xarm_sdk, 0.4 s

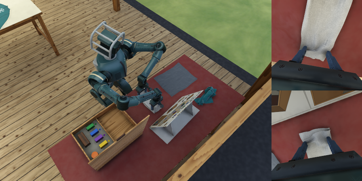R 488 -61 23, 0 1 -100, -35 -94 -1, 66. L 323 -1 23, 0 0 -100, -34 -94 0, 66. Base. Camera 803 -847 1485, -31 48 -82, 86 50 -3
right.set_servo_cartesian([488.4, -60.8, 23.5, -179.6, -0.1, -20.5])
right.set_gripper_position(513)
left.set_servo_cartesian([323.2, -1.0, 23.2, -179.7, -0.1, -19.7])
left.set_gripper_position(511)
base.move(0.0, 0.0, 0.0)

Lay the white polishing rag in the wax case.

right.set_servo_cartesian([488.2, -60.9, 13.9, -179.6, -0.1, -20.5])
left.set_servo_cartesian([324.0, -1.5, 13.5, -179.7, -0.1, -19.6])
base.move(-0.1, -0.1, 0.0)
